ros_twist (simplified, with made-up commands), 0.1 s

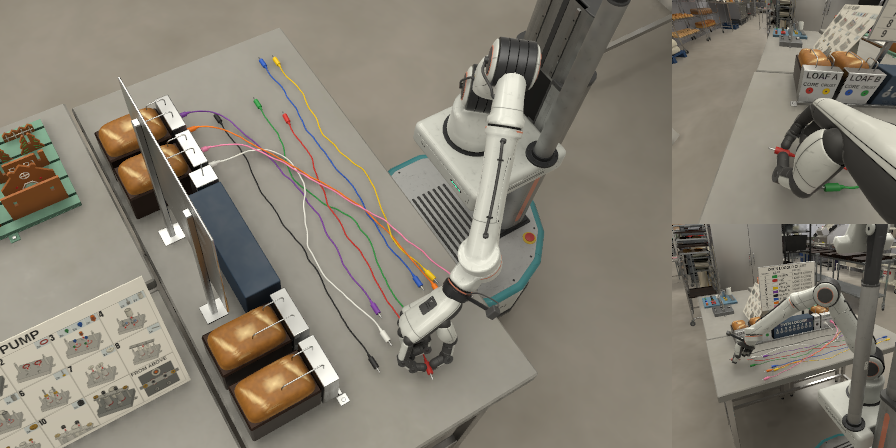R 571 513 36, 11 47 -87, 95 -31 -4, 0, tips 25 51 154, 26 78 156, 10 62 91, -14 59 81, -31 59 74. Base. Camera 1070 840 1583, -29 -42 -86, -86 51 4

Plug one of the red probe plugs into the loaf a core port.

twist: {linear: {x: 0.039, y: -0.042, z: 0.049}, angular: {x: 0.17, y: 0.11, z: -0.64}}
gripper: {position: 0.001}
thumb: {thumb_x: 0.005, thumb_y: 0.015, thumb_z: -0.005}
index: {index_x: 0.004, index_y: -0.014, index_z: -0.006}
middle: {middle_x: 0.000, middle_y: 0.012, middle_z: -0.010}
ring: {ring_x: 0.000, ring_y: 0.000, ring_z: 0.000}
little: {little_x: 0.000, little_y: 0.000, little_z: 0.000}
cmd_vel: {linear: {x: 0.000, y: 0.000}, angular: {z: 0.00}}
